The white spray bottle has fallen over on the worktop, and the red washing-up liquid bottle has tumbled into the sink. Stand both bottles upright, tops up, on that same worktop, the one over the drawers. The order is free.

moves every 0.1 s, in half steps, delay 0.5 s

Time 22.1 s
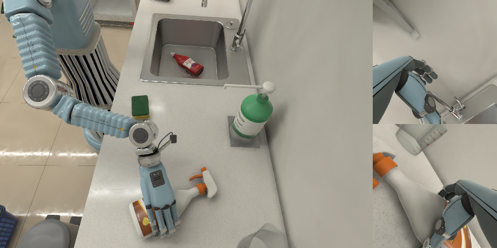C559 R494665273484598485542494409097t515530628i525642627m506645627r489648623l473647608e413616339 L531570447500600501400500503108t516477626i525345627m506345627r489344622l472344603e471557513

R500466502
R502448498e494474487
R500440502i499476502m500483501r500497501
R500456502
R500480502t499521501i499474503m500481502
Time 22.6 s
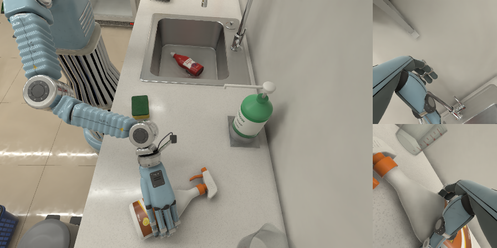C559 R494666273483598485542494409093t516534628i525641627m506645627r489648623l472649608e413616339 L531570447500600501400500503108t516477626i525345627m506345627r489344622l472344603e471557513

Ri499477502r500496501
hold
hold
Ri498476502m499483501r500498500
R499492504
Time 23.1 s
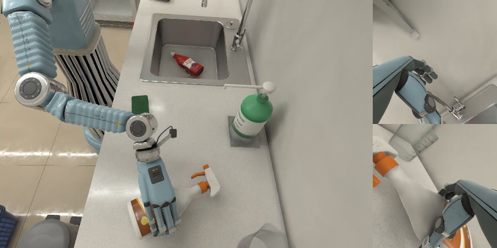C559 R494656273484598485542493410095t517533628i525643627m507646627r489649623l472649608e412611337 L531570447500600501400500503108t516477626i525345627m506345627r489344622l472344603e471557513

R499490504i498473502m500481501r500496501
Rr500496501
hold
Ri499480502m500486501
Rr500497501
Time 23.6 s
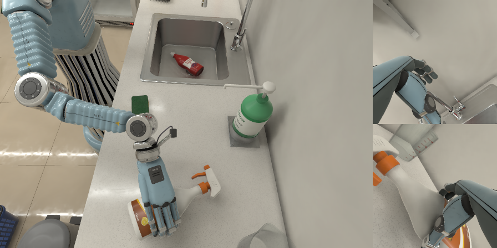C559 R494656273484598485542494409104t517528628i525646627m507649627r489651622l472649608e412611337 L531570447500600501400500503108t516477626i525345627m506345627r489344622l472344603e471557513

R497490504501500496500
R496488501504500488500t499520501i499473502
R496484501505502483500m500484500r500496501
R496482501508504477500
R494482499510504473500
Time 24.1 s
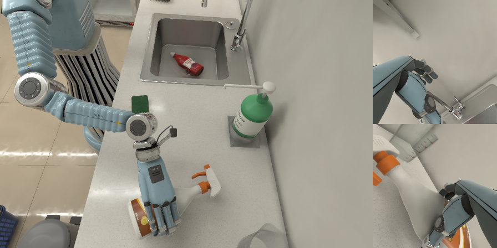C559 R494656273484598485542493410107t516524625i525647626m507649626r489651622l472649608e412611337 L531570447500600501400500503108t516477626i525345627m506345627r489344622l472344603e471557513

R494480499511502469500i498476502m499483501r500498500
R494480501511504465500
R492480501513504466500
R492480501513504466500i499477502m500484501r500496501
R494480501511504465500
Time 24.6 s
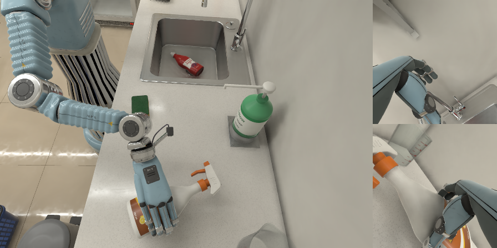C559 R494654273495599489540492409105t515525626i525644627m507647627r489649623l472649608e407611336 L531570447500600501400500503108t516477626i525345627m506345627r489344622l472344603e471557513

R494482499511504467500i499480502m500487501e469516505
R494484501513504468500i499476502r500497501e473516506
R492484501513504466500e474522510
R492484501511504465500e476526513
R494482501511504467500i499477502m500484501r500496500e480526513
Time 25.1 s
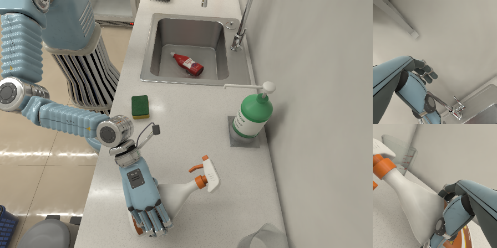C559 R494651273526596501534491406097t515529628i524641628m506644627r489647623l472649608e397615335 L531570447500600501400500503108t516477626i525345627m506345627r489344622l472344603e471557513

R494484501511504467500e483528516
R494486501511506465500e487530518
R496486501513504466500i500476502m501484501r500497501
R496486501513504468500
R496486501511504467500
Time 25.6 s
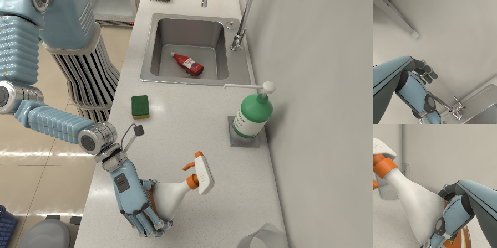C559 R494647273556582510528492404093t515533627i524640628m506644627r488647623l472649608e389621338 L531570447500600501400500503108t516477626i525345627m506345627r489344622l472344603e471557513

R495488503511504467500i499477502m500484501r500496501
R497488504511504467500
R500490502511504469500
R502498502510504473500t503523503i499476502m500484501r500497501
R501506504508504477500
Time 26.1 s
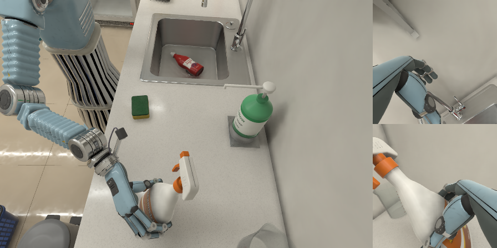C559 R494643273579559516522496403095t515533628i525642628m506645627r488648623l472649608e386629343 L531570447500600501400500503108t516477626i525345627m506345627r489344622l472344603e471557513

R499514506507502483500
R499520504503502490500t501516500i499476502m500484500r500496501
R500526502
R500528502500500500500
R498520502i500475502m501483501r501498500
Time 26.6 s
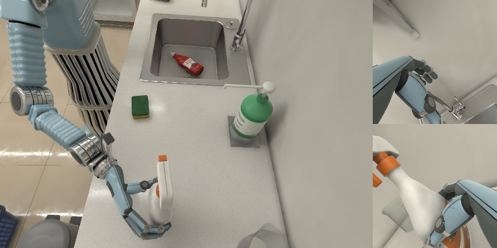C559 R495641273594531517518500402104t515527627i524645627m506648627r488650622l472649608e387636349 L531570447500600501400500503108t516477626i525345627m506345627r489344622l472344603e471557513

R496508501
R498502502t501520501i500473502m501482501
Rt501515500i499477502m500484501r500495501
hold
R498500502t501518501i499481502m500488501
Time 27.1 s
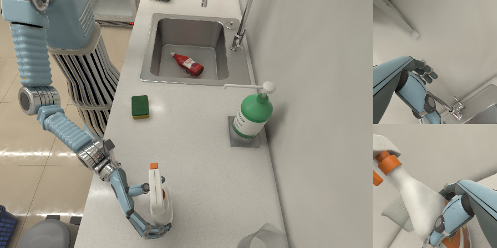C559 R495649273596522517517502401107t515524625i524646626m505649626r488650622l472649608e389640353 L531570447500600501400500503108t516477626i525345627m506345627r489344622l472344603e471557513

R498502502t500514503i500487502m500491501r500496501
Rt499505503i500495501m500495501r500497501
R498502500t499500499i500497501m500498501r500499501l500503499
Rt500495498i500502501m500502500r500503500
Rt500491498i500508501m500509500r500510499l500505497
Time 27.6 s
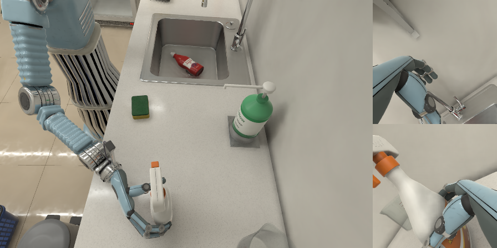C559 R495649273596522517517502401105t516524626i525644627m506647627r489649622l472649608e389640353 L531570447500600501400500503108t516477626i525345627m506345627r489344622l472344603e471557513

Rt500488496i500520496m500516496r500514495l500510491
Rt501493497i500515496r500510496l500508493
Rm500506497
hold
hold
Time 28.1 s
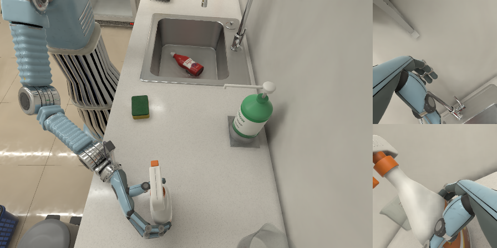C559 R495650273596522517517502401105t515525627i525645628m506648627r489650623l472652606e389640353 L531570447500600501400500503108t516477626i525345627m506345627r489344622l472344603e471557513

R490496498
R474492496
R455482493
R437472490
R427460489
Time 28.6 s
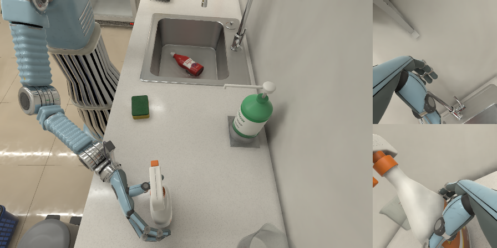C559 R495650273596522517517502401108t516516623i525662624m506662624r489662619l472660598e389640353 L531570447500600501400500503108t516477626i525345627m506345627r489344622l472344603e471557513

R427446487
R435440488
R445442492e438454480
R457448493
R464456495
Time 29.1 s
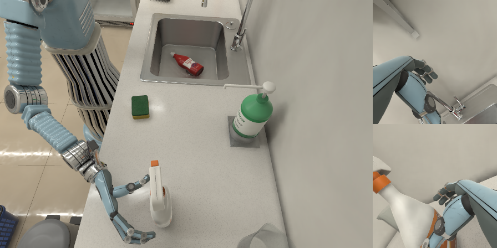C559 R483645272596523516516502401108t516516623i525662624m506662624r489662619l472660598e379638352 L531570447500600501400500503108t516477626i525345627m506345627r489344622l472344603e471557513

R476468496
L500500500
hold
hold
hold
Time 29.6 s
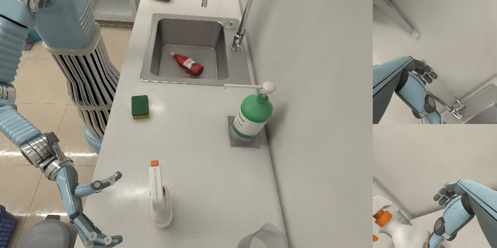C559 R468630269596523516517502401108t516516623i525662624m506662624r489662619l472660598e362627347 L531570447500600501400500503108t516477626i525345627m506345627r489344622l472344603e471557513

hold
hold
R498500500
hold
R498500500
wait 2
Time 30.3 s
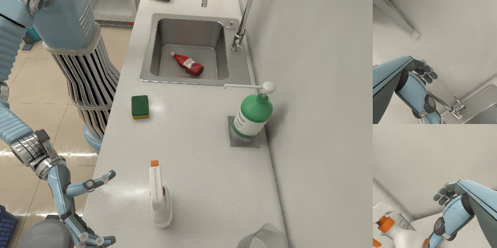C559 R466628268596522517517502401108t516516623i525662624m506662624r489662619l472660598e358624347 L531570447500600501400500503108t516477626i525345627m506345627r489344622l472344603e471557513

hold
Ri500499500
Rt500502501i500497501m500498501r500499501
Rt500503503i500495503m500496503r500497502l500499501
Rt500506503i500495503m500495503r500495503l500497503
Rt500503501i500496502m500496502r500495503l500496504
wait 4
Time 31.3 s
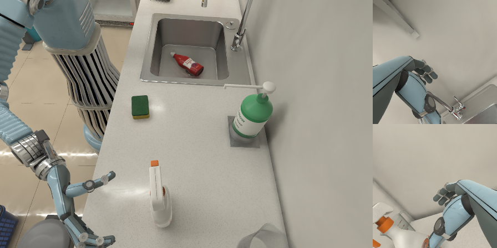C559 R465628268596522517517502401108t516518625i525659625m506660625r489661620l472660599e358624347 L531570447500600501400500503108t516477626i525345627m506345627r489344622l472344603e471557513

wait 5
R490494523494494501500t500505500i500497500m500496500r500497500l500498502
R483488546490486502500
R473484569483480504500
R471482585479474505500t500501501r500499500
R475484595479472507500
R485488601479472507500
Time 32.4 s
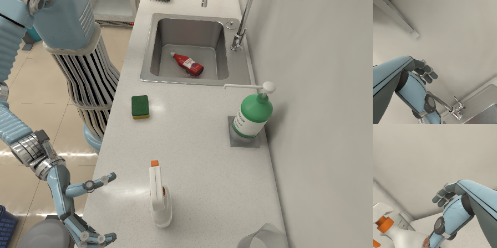C559 R465628268596522517517502401108t516521626i525655627m506656627r489656623l472656603e358624347 L531570447500600501400500503108t516477626i525345627m506345627r489344622l472344603e471557513

R494494604477470507500
R504500604477470507500
R517506604477470507500
R525510603477470507500
R531516600476470509500
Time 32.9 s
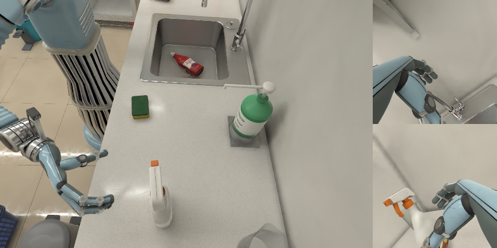C559 R459624288590531530535487407108t517526627i525652627m506652627r489653623l473654604e342613350 L531570447500600501400500503108t516477626i525345627m506345627r489344622l472344603e471557513

R536518598476470509500
R538518599477470507500
R538516599477470507500
R538516599477470507500
R538518599476470509500
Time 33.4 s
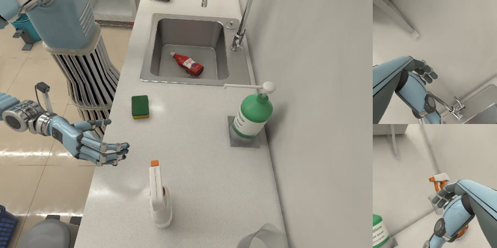C559 R461626317578545544559472424108t516525627i525652627m506652627r489653623l473654604e335606353 L531570447500600501400500503108t516477626i525345627m506345627r489344622l472344603e471557513

R538518599476472509500
R536518598477472507500
R536516598477470507500
R537516601476472509500
R537516601477472507500
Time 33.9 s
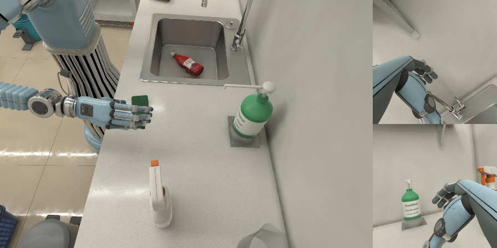C559 R470631344561560551578462451108t516525627i525652627m506652627r489653623l473654604e341606348 L531570447500600501400500503108t516477626i525345627m506345627r489344622l472344603e471557513

R538516599477472507500
R537516601477472507500e598488466
R537518601477472507500e610484470
R537518601477472507500e616490479
R537516601476472509500e623494490
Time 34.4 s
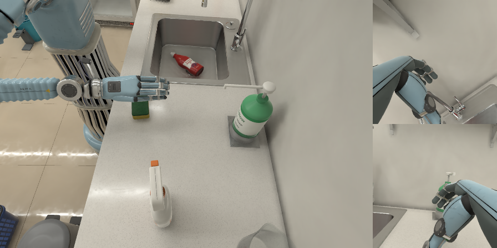C559 R480637372542576550590461482108t516525627i525652627m506652627r489653623l473654604e354607340 L531570447500600501400500503108t516477626i525345627m506345627r489344622l472344603e471557513

R538516599476472509500e625498501
R538516599477472507500
R537516601477472507500
R537516603477470507500
R537518605477472507500
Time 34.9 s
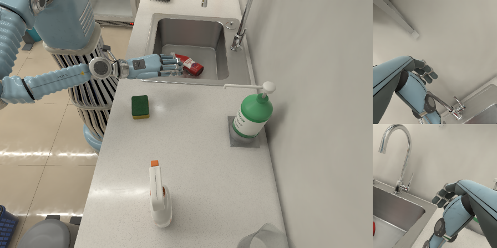C559 R490643399525588541593467515108t516525627i525652627m506652627r489653623l473654604e382606332 L531570447500600501400500503108t516477626i525345627m506345627r489344622l472344603e471557513

R537518605477472507500
R537516605477472507500
R537516605477472507500
R535520604477472505500
R535524602479474505500
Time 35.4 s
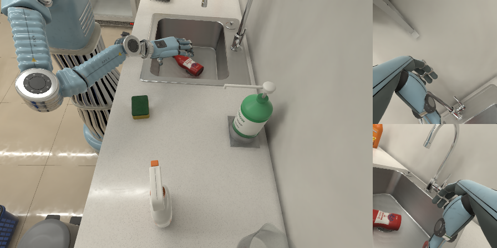C559 R499649426509597524587481546108t516525627i525652627m506652627r489653623l473654604e416608337 L531570447500600501400500503108t516477626i525345627m506345627r489344622l472344603e471557513

R534536598487482504500
R529550589494492501500
R524570570
R516584551e505544559 L498498500
R509584532e496542542
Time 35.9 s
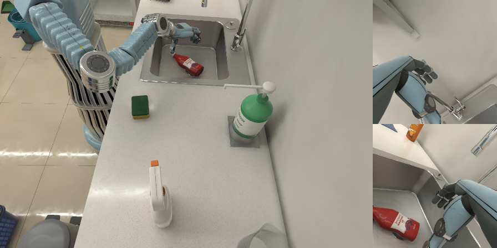C559 R509655453498600503572499570108t516525627i525652627m506652627r489653623l473654604e448609358 L531570447500600501400500503108t516477626i525345627m506345627r489344622l472344603e471557513

R505578517e488540528
R503566507e487534520
R500550502e488526512
R500528500e493514507
Re496504501
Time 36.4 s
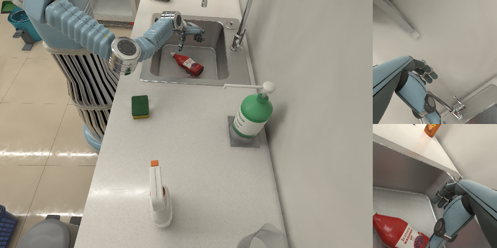C559 R516671474496600495565507576108t516525627i525652627m506652627r489653623l473654604e459615381 L531570447500600501400500503108t516477626i525345627m506345627r489344622l472344603e471557513

hold
R498500500
R500504500t500504499i500495500m500495500r500495500l500497502
R500520502
R497542504t500504499
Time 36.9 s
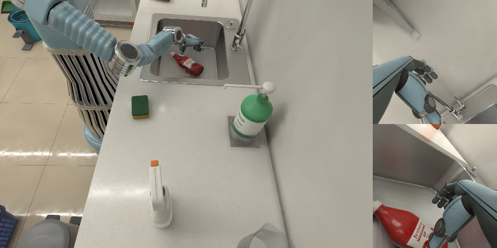C559 R517687476496600496565506576108t516525627i525652627m506652627r489653623l473654604e457623386 L531570447500600501400500503108t516477626i525345627m506345627r489344622l472344603e471557513

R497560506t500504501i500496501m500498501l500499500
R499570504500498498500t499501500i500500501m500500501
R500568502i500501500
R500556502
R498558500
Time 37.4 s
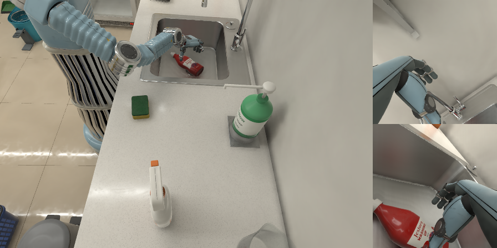C559 R517689476496600496565506575103t517529626i525648627m506648627r489649622l473651606e456624387 L531570447500600501400500503108t516477626i525345627m506345627r489344622l472344603e471557513

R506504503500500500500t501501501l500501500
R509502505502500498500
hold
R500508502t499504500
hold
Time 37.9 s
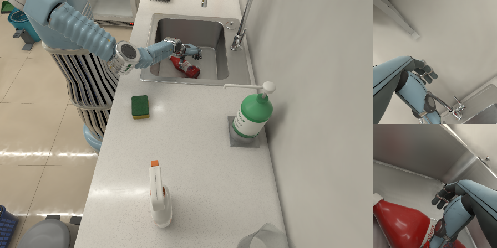C559 R517701477496600495565507576102t516530626i525647627m506647628r489648622l473650606e454628394 L530569446500600501400500503108t516477626i525345627m506345627r489344622l472344603e471557513

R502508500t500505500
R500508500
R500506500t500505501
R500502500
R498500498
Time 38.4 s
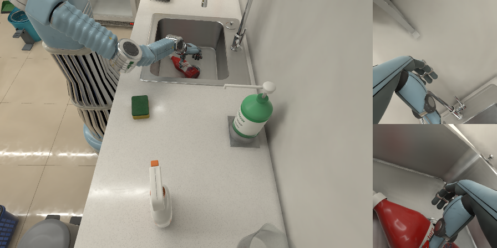C559 R517701477494599492565510576104t516528626i525648627m506647628r489648622l473651606e456627395 L530570447500600501400500503108t516477626i525345627m506345627r489344622l472344603e471557513

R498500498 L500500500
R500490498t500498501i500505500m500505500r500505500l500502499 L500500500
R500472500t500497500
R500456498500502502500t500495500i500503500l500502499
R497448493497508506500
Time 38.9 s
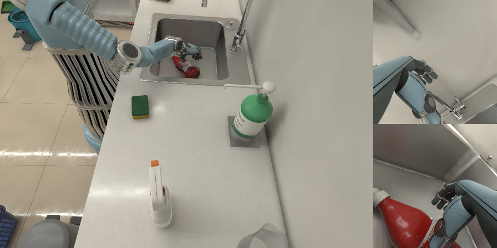C559 R517701477495600493565509576101t516530626i525648627m506647628r489648622l473651606e455627393 L531570447500600501400500503108t516477626i525345627m506345627r489344622l472344603e471557513

R492452487493512507500
R489464482491514509500
R488474484493514509500t500499499
R492478485493512507500
R494486489495508505500
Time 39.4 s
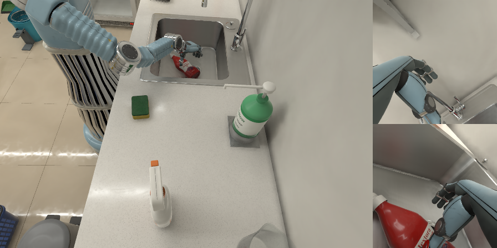C559 R517696477494600493565509575108t516528627i525652627m506652628r489653623l473654605e455626391 L531570447500600501400500503108t516477626i525345627m506345627r489344622l472344603e471557513

hold
R498500500t500499500
hold
hold
hold
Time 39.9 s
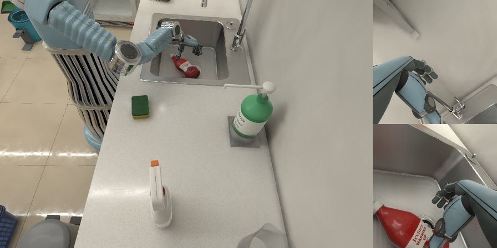C559 R514686472486598488573518565108t516526626i525652627m506652628r489653623l473652606e457623387 L531570447500600501400500503108t516477626i525345627m506345627r489344622l472344603e471557513

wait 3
R498522500t500505500i500495500m500496500r500495500l499498500
R496544497
R494558497t500502500i500499500m500501500
R495566495500498500500t500504501i500497501m500499500l499502497
R496562497t499500500i500499500m500501499e488520514
R496552497t500505500i500496501m500497500e490516515
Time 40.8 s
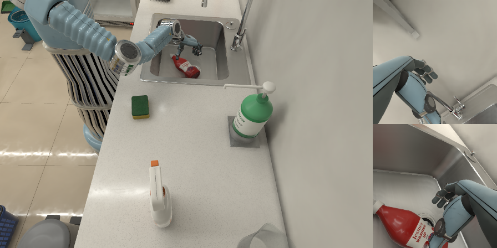C559 R514686472485598488574519564108t516526626i525652627m506652628r489653623l473652606e457622387 L531570447500600501400500503108t516477626i525345627m506345627r489344622l472344603e471557513

R498540498t500499500i500501500m500498500e492514511
R498528500t500499500e495510509
R498514500
Ri500501499l499504496
Rl499504496
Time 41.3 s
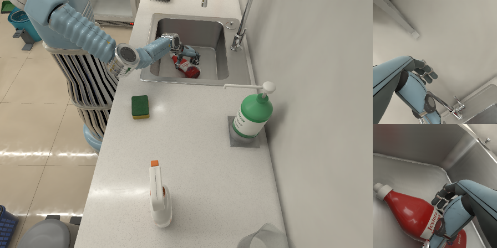C559 R512702471484598487573520565101t516531627i525646628m506650627r489648622l473647610e453628390 L531570447500600501400500503108t516477626i525345627m506345627r489344622l472344603e471557513

Rl499504496
Rt500501501i500494500m500494500r500494500l499501497
Rt500508502i500488500m500488500r500488500l499494496
Rt500513500i500488500m500487500r500488500l499492497
Ri500487501m500488501r500488500l499492498
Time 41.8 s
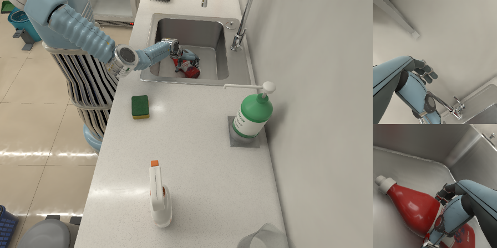C559 R512707471485598488573519565101t516530627i525647627m506647627r489648623l473647610e452630392 L531570447500600501400500503108t516477626i525345627m506345627r489344622l472344603e471557513

Rt500500499i500494501m500495501r500495500l500491499
Rt500499500i500498501m501500500r499500500l500494500
Rt500509501i500493501m500498500r500499500l500496500
Rt500519502i499488501m500495500r500497500
Rt501525501i499483500m500492499r500496500
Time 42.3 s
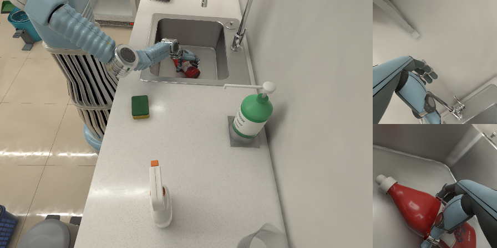C559 R512707471485598488573519565079t516539628i525636627m506634627r489636622l473640607e452631392 L531570447500600501400500503108t516477626i525345627m506345627r489344622l472344603e471557513

Rt501522501i499483501r500495500
Ri499482500m500492499l500498501
hold
Rt500519500
hold
hold
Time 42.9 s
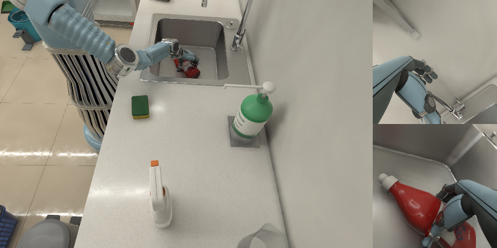C559 R512707471485598488573520565074t516544628i525635627m506632627r488633622l473634606e452630392 L531570447500600501400500503108t516477626i525345627m506345627r489344622l472344603e471557513

R500484500
R500468500
R504452503500500498500
R502448500
R500462502
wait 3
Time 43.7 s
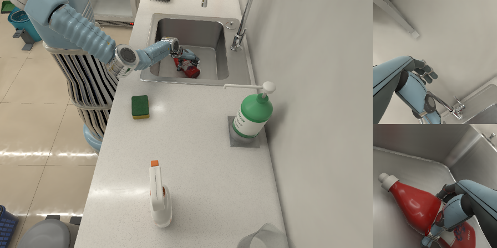C559 R512705471484598487573520565073t516545629i524635627m506632627r488633622l472633606e453629391 L531570447500600501400500503108t516477626i525345627m506345627r489344622l472344603e471557513

R500474500
R498452500
R498432502 L498498500
R496418501
R496404501502502500500e519458479
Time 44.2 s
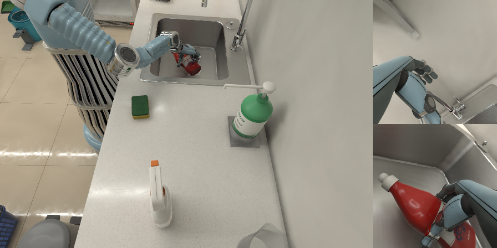C559 R512698471485598487573520565073t516545629i524635627m506632627r488633622l472633606e454627389 L531570447500600501400500503108t516477626i525345627m506345627r489344622l472344603e471557513

R496400497506504501500t499519500m500491500r500495501l501498501e518456474
R497402493516508500500
R496412489526514502500
R495420481530518503500
R494422473532518503500
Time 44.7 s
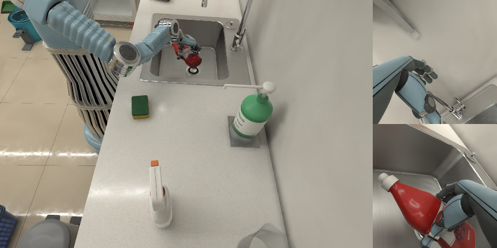C559 R511682471485598488574519565073t517545629i524635627m506632627r488633622l472633606e456622385 L531570447500600501400500503108t516477626i525345627m506345627r489344622l472344603e471557513

R494428461532518503500
R495434451532518503500
R495444441530518503500
R494454432530518503500
R493466424532518503500
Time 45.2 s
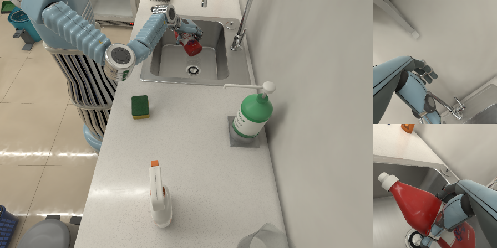C559 R510658469484598510581507558072t516545629i524635627m506632628r488633623l473633607e455617375 L531570447500600500400500503108t516477626i525345627m506345627r489344622l472344603e471557513

R492476420532518503500e425498436
R492484418530520503500e422496442
R494488418530520503500
R494492418532518503500
R492494418532518503500
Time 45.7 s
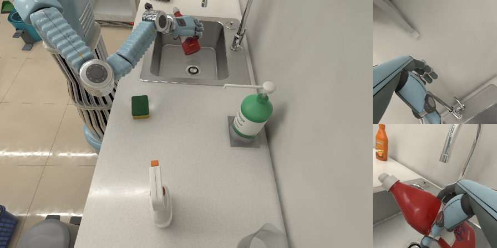C559 R509643454487590542590493543072t516545629i524635627m506632628r488633623l473633607e442618358 L531570447500600500400500503108t516477626i525345627m506345627r489344622l472344603e471557513

R492494418530518501500
R494494420530518501500
R494494422530518503500
R494494422532518503500
R494494420532518503500
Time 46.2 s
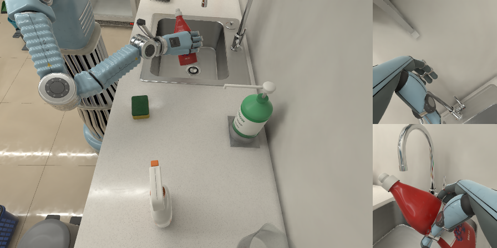C559 R508639432495572569596485523072t516545629i524635627m506632628r488633623l473633607e420617343 L531570447500600500400500503108t516477626i525345627m506345627r489344622l472344603e471557513

R495492416530520503500
R492492420530518503500
R492494422532518503500
R491492424532518501500
R491494424530518501500
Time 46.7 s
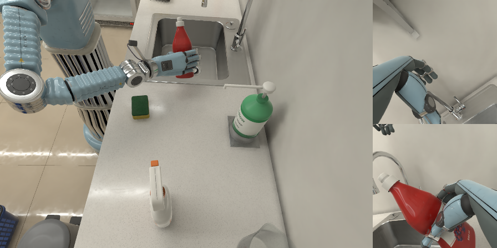C559 R506637411508548587599483500072t515545629i524635627m506632628r488633623l473633607e405606333 L531570447500600501400500503108t516477626i525345627m506345627r489344622l472344603e471557513

R493494426530518501500l500498500
R493492426530518503500t500518499i500481501
R494494422526514502500
R494496420520510501500
R495512426
